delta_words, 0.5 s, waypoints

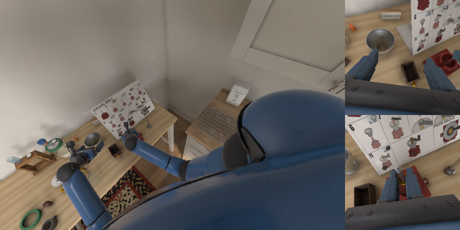R -312 746 387, -42 64 64, 84 0 55, 18. L -478 682 260, -20 64 74, 97 0 25, 94. Base. Camera 894, -1 82 58, 100 1 0

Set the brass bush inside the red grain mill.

R down 49 close 18 L right 0 tipaway 0 B500500500
